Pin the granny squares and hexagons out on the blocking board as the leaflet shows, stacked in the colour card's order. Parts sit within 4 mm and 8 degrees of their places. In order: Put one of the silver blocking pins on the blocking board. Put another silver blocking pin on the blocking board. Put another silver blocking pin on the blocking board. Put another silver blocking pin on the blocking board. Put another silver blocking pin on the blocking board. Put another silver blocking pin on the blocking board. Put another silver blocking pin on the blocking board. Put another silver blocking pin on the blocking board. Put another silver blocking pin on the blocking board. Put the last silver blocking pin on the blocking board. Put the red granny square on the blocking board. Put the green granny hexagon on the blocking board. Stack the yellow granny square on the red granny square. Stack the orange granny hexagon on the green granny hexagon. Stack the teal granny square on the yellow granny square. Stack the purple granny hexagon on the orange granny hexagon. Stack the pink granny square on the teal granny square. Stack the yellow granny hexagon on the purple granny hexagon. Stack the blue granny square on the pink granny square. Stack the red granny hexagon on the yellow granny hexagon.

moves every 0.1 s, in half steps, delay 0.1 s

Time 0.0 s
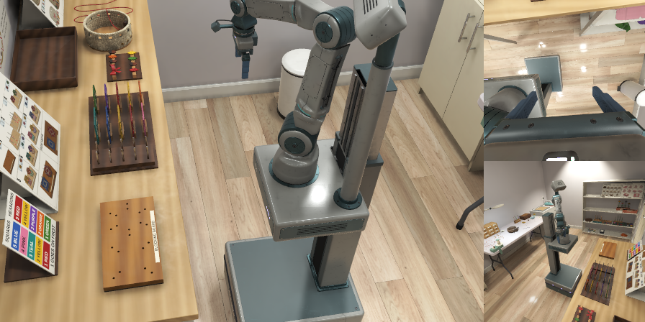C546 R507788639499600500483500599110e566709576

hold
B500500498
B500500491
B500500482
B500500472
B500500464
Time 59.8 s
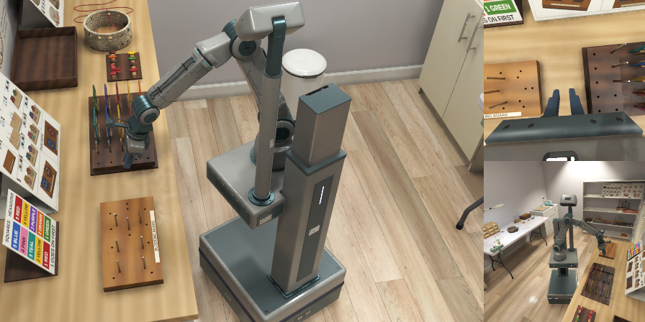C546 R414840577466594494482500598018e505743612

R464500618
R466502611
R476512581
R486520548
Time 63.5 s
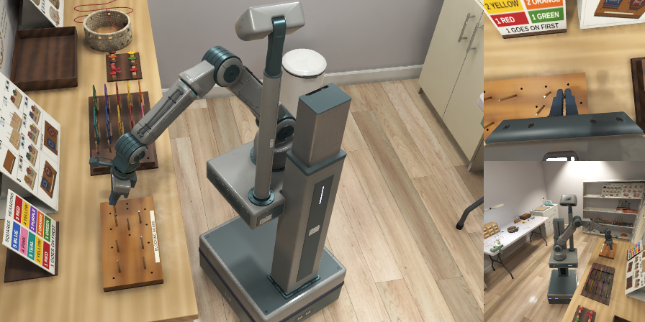C546 R409844537467594494482500598004e491754591

hold
R500506500
R500512500
R501522502
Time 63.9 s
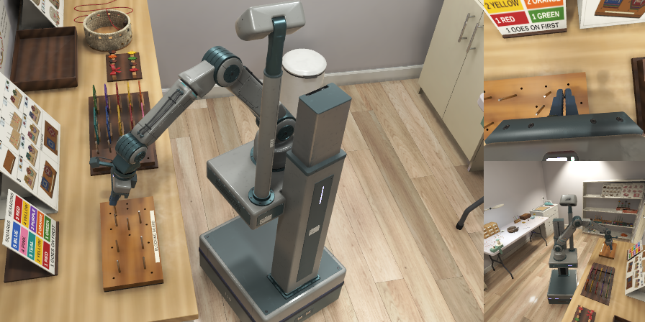C546 R409845537467594494482500598004e491754591

R501526502
R500526500
R500520500
R501512502
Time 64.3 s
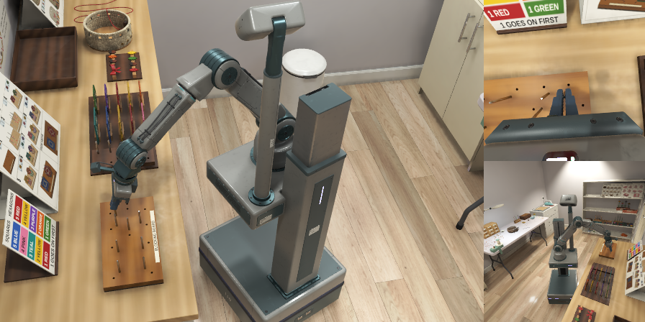C546 R409850537467594494482500598004e490756590

hold
hold
hold
R500498500500500500514
hold
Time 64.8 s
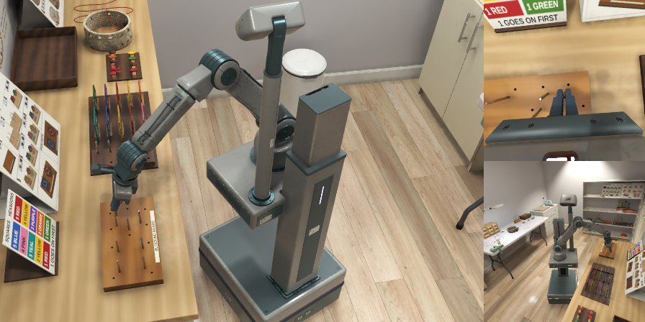C546 R409851537467594494482500598004e489756590

hold
hold
R500486500
R500462500
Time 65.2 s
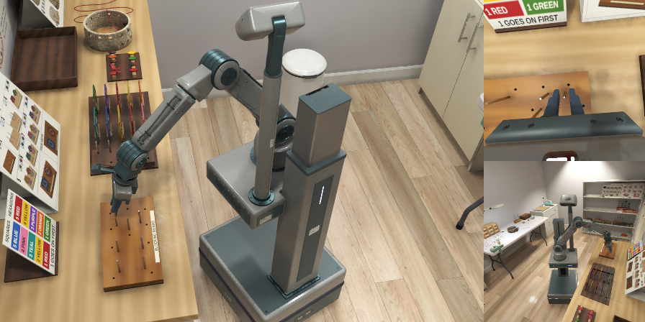C546 R409851537467594494482500598018e489756590

R495448524
R488450564
R479466599
R477484618
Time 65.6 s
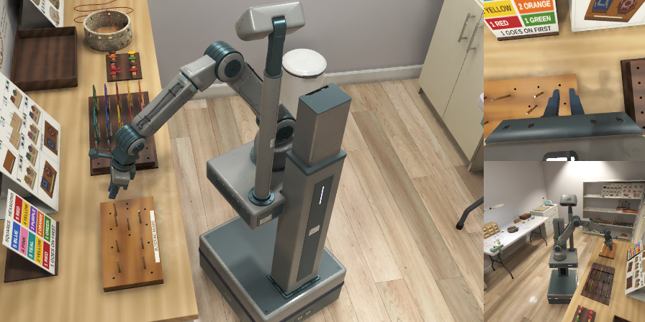C546 R407841546466594494482500598018e492752595

R474498625
R474500628
R472500629
R472500629
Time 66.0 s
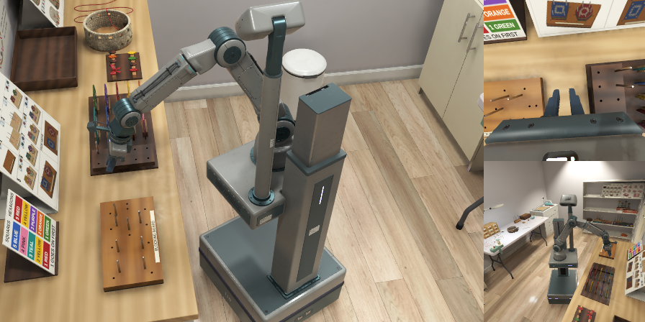C546 R401840573466594494482500598018e494749607

R474500628
R476500624
R480506603
R486518568
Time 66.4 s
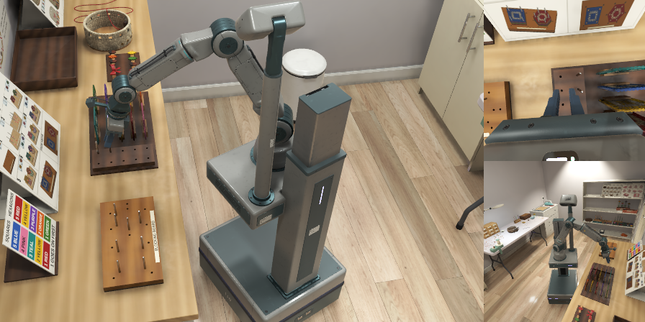C546 R395840601466594494482500598018e494748619

R493520533
R497510512
hold
hold
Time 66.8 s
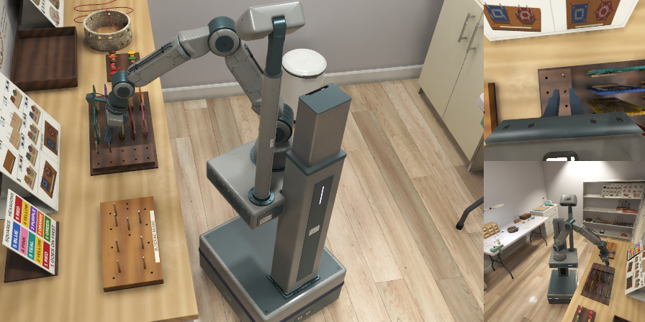C546 R394843607466594494482500598018e492749622

hold
R500512500
R502524499
R502532499
R500532500
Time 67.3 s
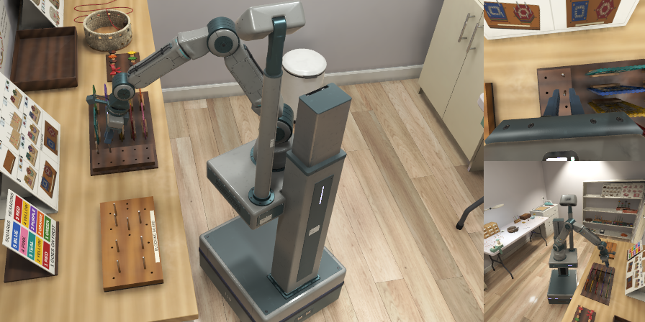C546 R394846607466594494482500598018e491750622

R500524500
R500512500500500500482
hold
hold
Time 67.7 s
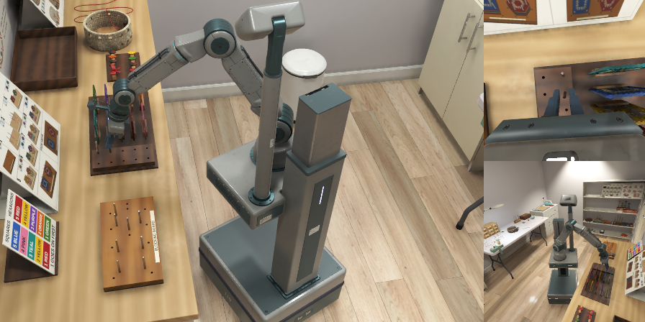C546 R394851607466594494482500598005e488751622

hold
R500494500
R500472500
R504448495
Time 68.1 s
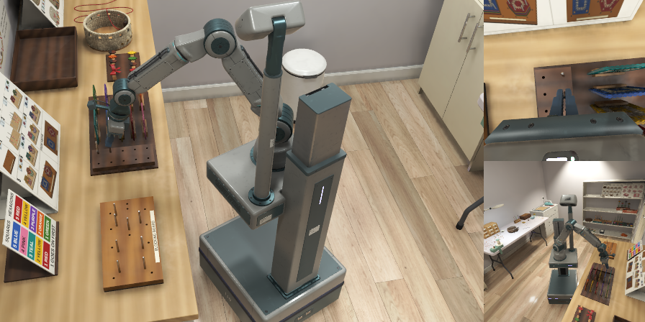C546 R394850607466594494482500598004e489751622

R521442461
R538452424
R551476396
R557496384
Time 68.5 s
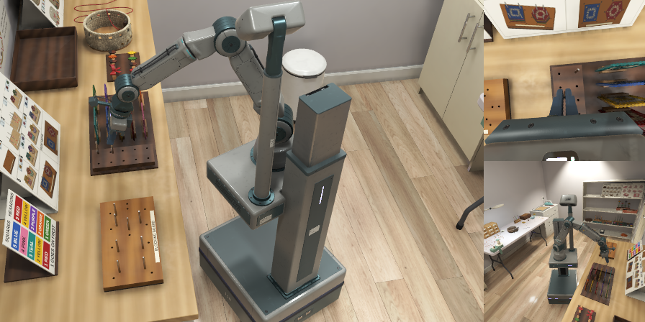C546 R399839596466594494482500598004e496747619

R558504378
R558504378
R559504380
R559504380
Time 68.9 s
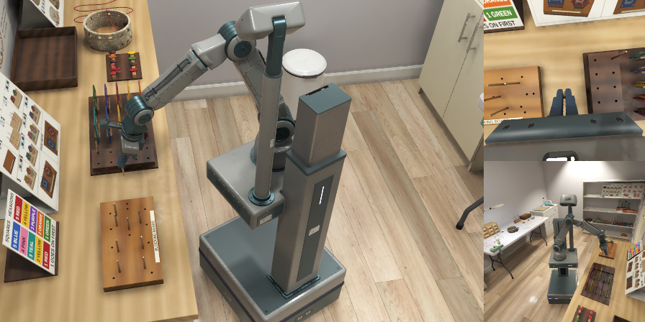C546 R412840569466594494482500598004e501745610

R559504380
R555506388
R541514419
R524522452
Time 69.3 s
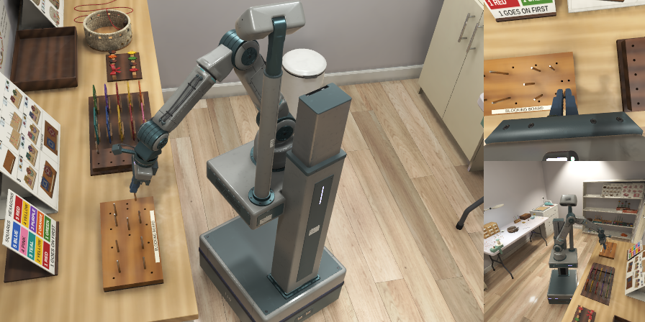C546 R425841544466594494482500598004e503746600

R510516480
R502506493
R502500499
hold
hold
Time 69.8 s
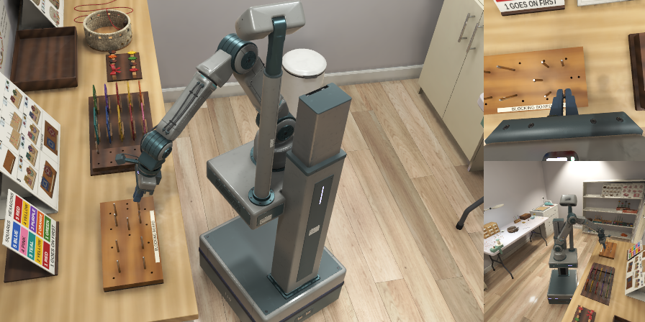C546 R427844540467594494482500598004e502747597

R500506500
R500514500
R500522500
R501526502
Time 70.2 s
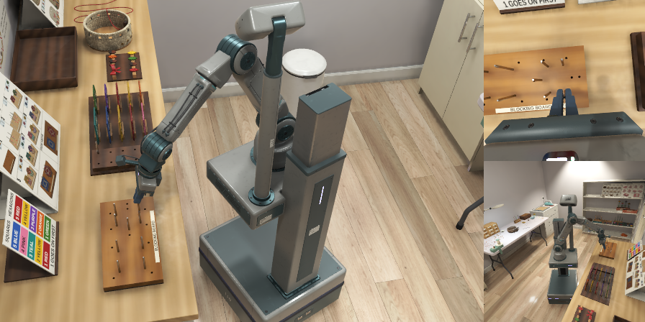C546 R427846540467594494482500598004e502747597

R500526500
R500522500
R500512500
hold
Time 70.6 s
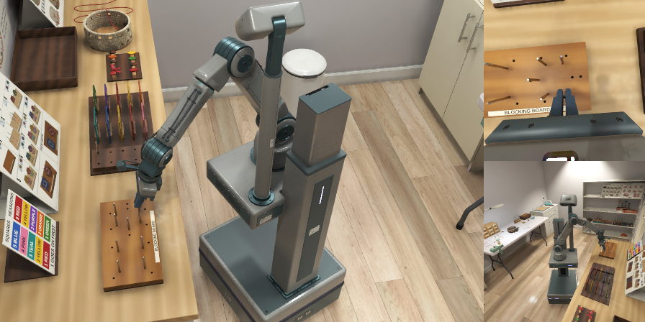C546 R426851540467594494482500598004e500748595

R501500502
hold
R500500500500500500514
hold
hold
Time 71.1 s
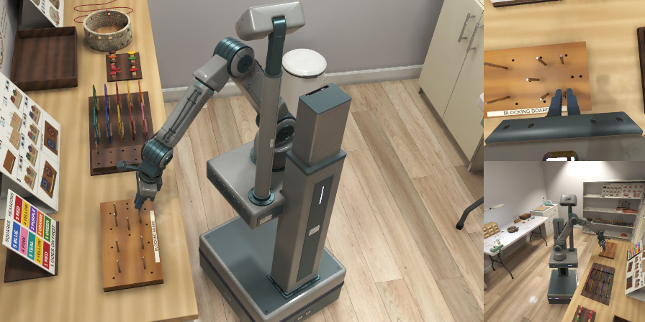C546 R427851540466594494482500598019e500749595

hold
R501494502
R501476502
R496456505
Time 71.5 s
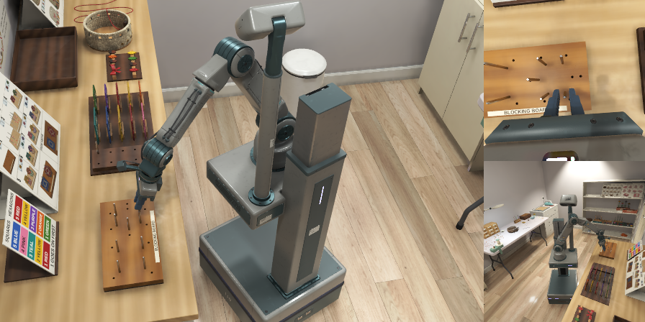C546 R427850540467594494482500598018e500748595

R481448527
R462454556
R446472584e501494532
R437490596
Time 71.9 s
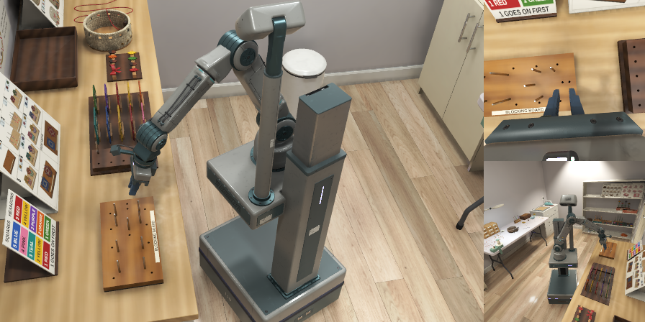C546 R421841549467594494482500598018e502746600

R433500601
R432502602
R432500602
R433500601
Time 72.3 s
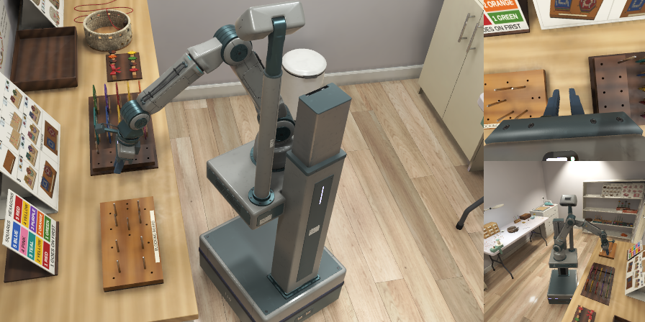C546 R406840571467594494482500598018e499747607

R435500602
R435500602
R435500597
R440502590
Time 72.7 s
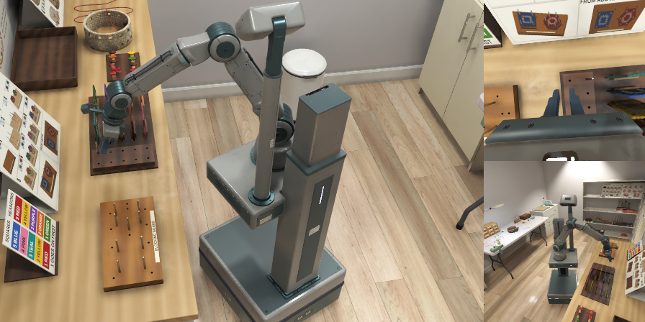C546 R392840593467594494482500598018e491750616

R457512565
R476520538
R491514514
R496504505
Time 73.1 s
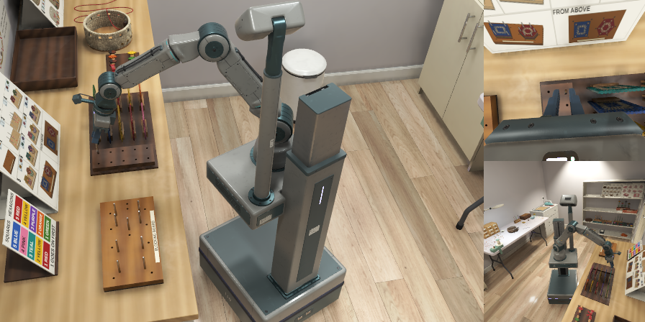C546 R384843605467594494482500598018e484754622

hold
hold
R502512499
R502524499
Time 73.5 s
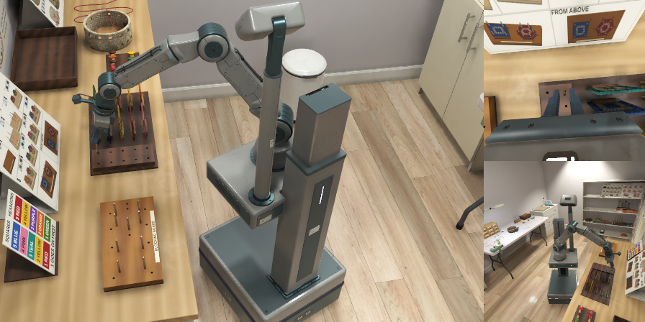C546 R383843605466594494482500598018e483755622

R502532499
R500532500
R500524500
R500512500500500500482
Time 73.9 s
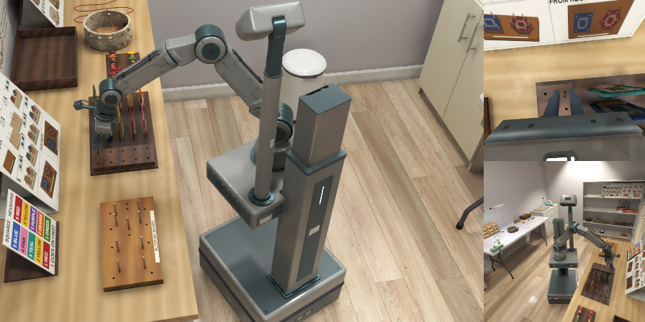C546 R383850605466594494482500598018e481756622

hold
hold
hold
R500496500
R500474500
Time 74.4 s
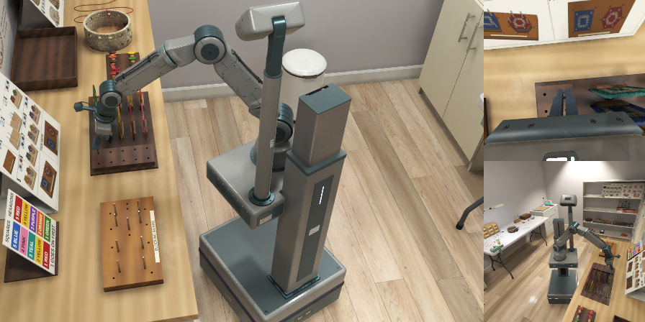C546 R383851605466594494482500598004e481757622

R504450495
R520442467
R535450433
R550472407
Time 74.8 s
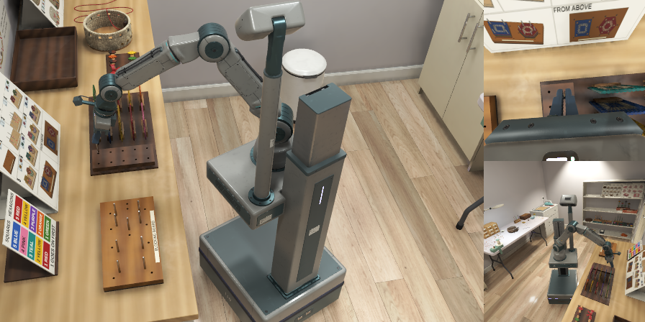C546 R385842602466594494482500598004e485754621

R559494392
R561504386
R561504386
R561506386
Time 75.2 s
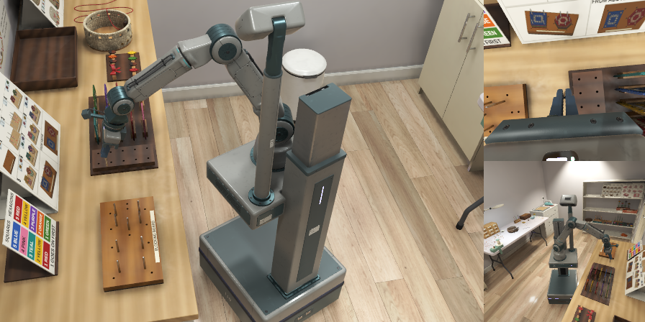C546 R397839580466594494482500598004e493749612

R561504386
R559504390
R555506398
R542516426
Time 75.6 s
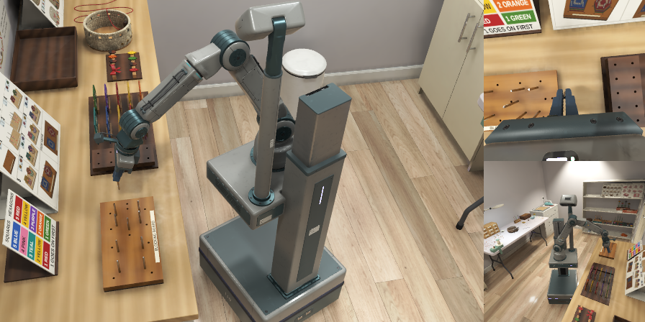C546 R410840555466594494482500598004e497748602

R525522456
R511516482
hold
hold
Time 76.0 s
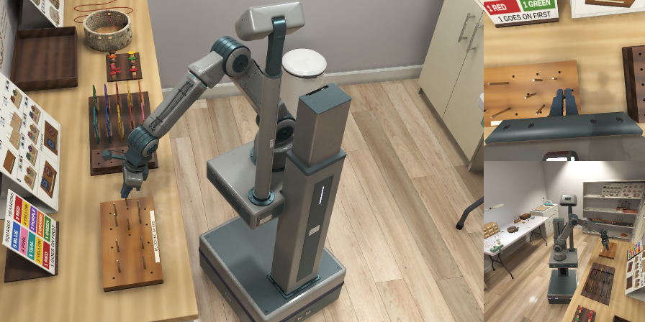C546 R417844544467594494482500598004e497749597

hold
R498504501
R498512501
R498522501
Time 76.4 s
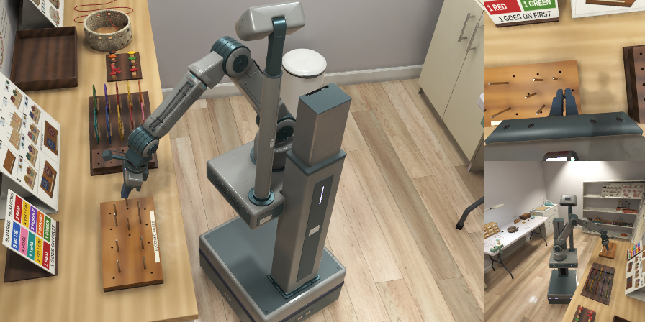C546 R417844544467594494482500598004e497749597

R500528500
R500526500
R500522500
R500512500
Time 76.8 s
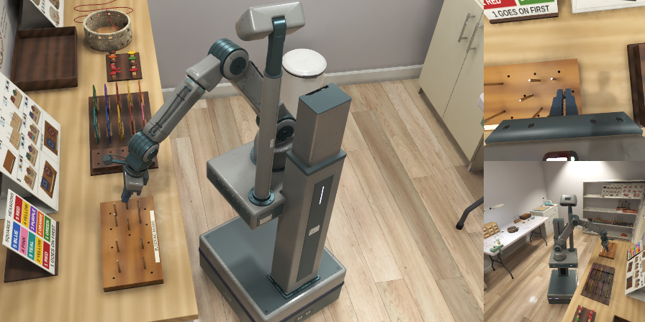C546 R416850544467594494482500598005e495751595

hold
hold
R501500502500500500514
hold
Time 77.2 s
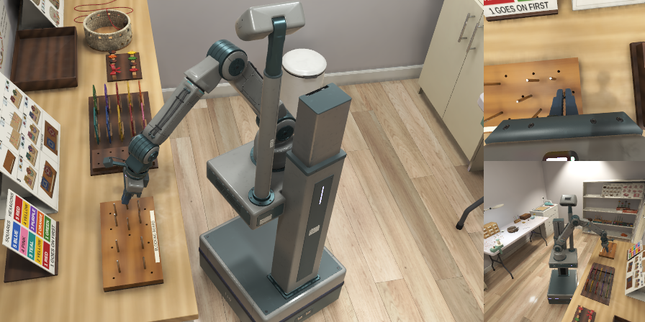C546 R416851544467594494482500598004e495751595

hold
hold
R500496500
R500474500
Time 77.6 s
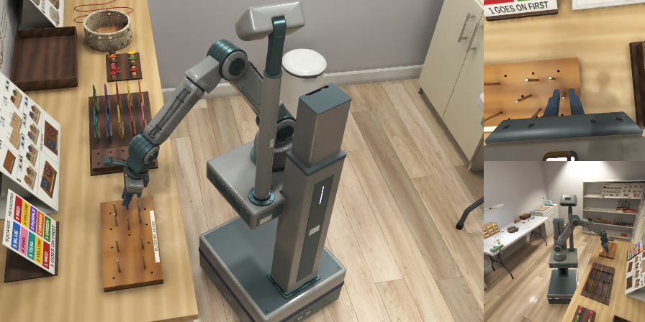C546 R416851544467594494482500598018e495751595

R499450506
R499440538500500503500
R496446578499500506500
R493460610498500507500
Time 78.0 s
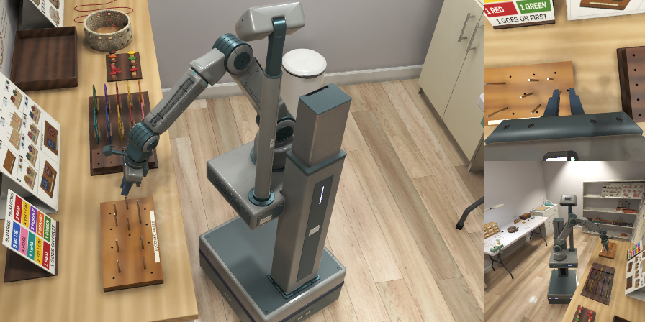C546 R416841549465594494482500598018e499748599

R493476623498500507540
R492482629499500506540
R492482629499500506540
R492482629499500508540
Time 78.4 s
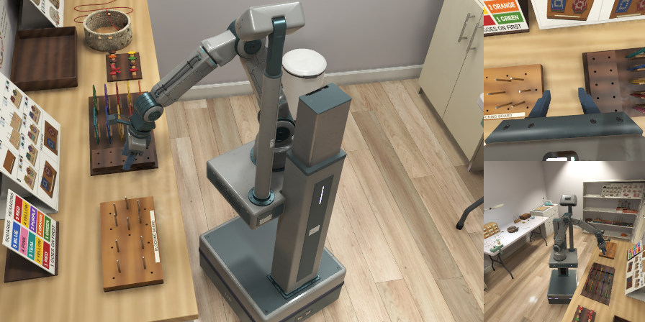C546 R414835576460592492482500598064e508742611

R494482628499500508540
R494482628499500508517
R492482629499500506500
R492484629499502506500
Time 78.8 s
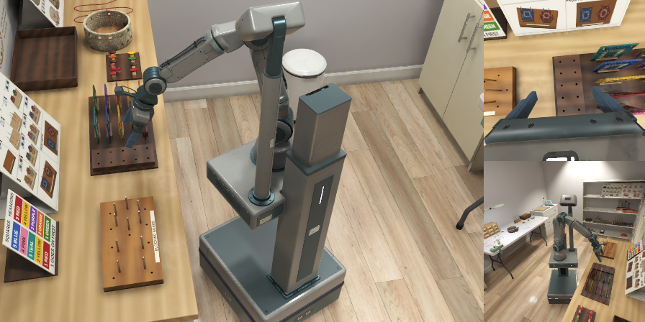C546 R413832605455589491482500598110e516740619

R491484627499500508500
R493498620
R495516609500500503500
R496536571
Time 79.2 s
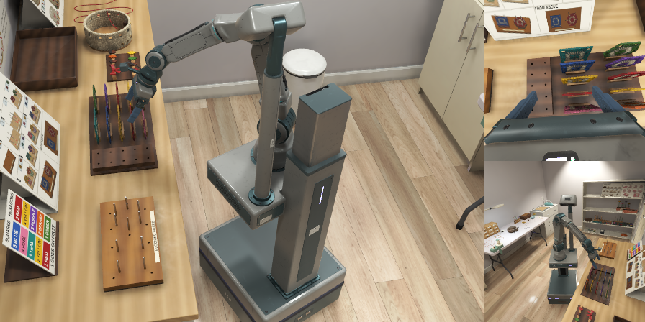C546 R411830631451587490482500598110e518739624

R499544531
R500530507
hold
hold
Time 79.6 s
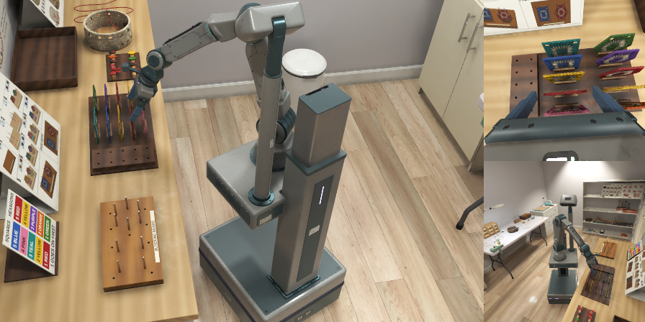C546 R411837639451587491482500598110e513741629

hold
hold
hold
R498510501501500502500
R498522501e487502500
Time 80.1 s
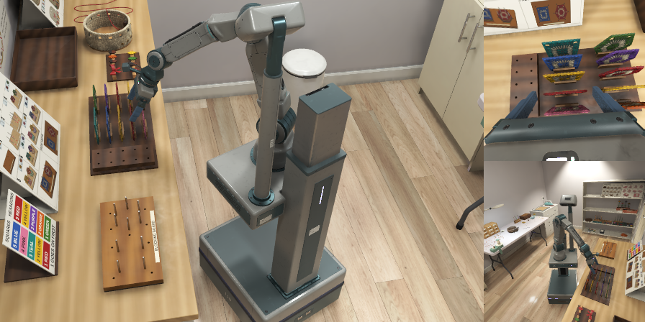C546 R411837638451587491482500598110e514741629

R498534501e481506502
R500538500
R500532503
R500520500
